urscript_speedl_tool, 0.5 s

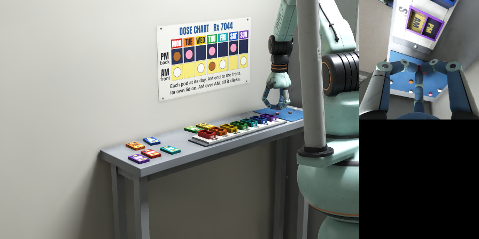R 370 530 1965, 0 100 1, -50 -1 87, 8, tips 0 -12 132, 10 6 132, -11 6 132. Base. Camera 1416, 0 28 96, 100 2 0

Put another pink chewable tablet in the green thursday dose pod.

speedl(in_tool([0.178, 0.081, -0.005, 0.00, 0.00, 0.00]), a=5)
rq_move(255)
set_thumb([0.000, 0.000, 0.000])
set_index([0.000, 0.000, 0.000])
set_middle([0.000, 0.000, 0.000])
set_base([0.000, 0.000, 0.000])
